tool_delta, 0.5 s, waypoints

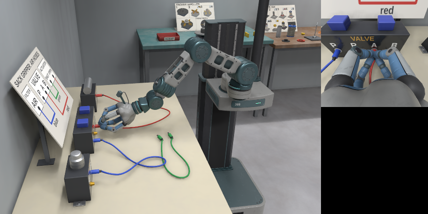R -267 689 1210, -91 38 -14, 16 65 74, 7, tips 0 -10 154, 8 0 153, 0 16 155, -15 0 155. Base. Camera 747, 0 45 89, 100 0 0

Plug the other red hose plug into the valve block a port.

R504498506501501500493t500500499i497500496m500491495r509500495 B500500500
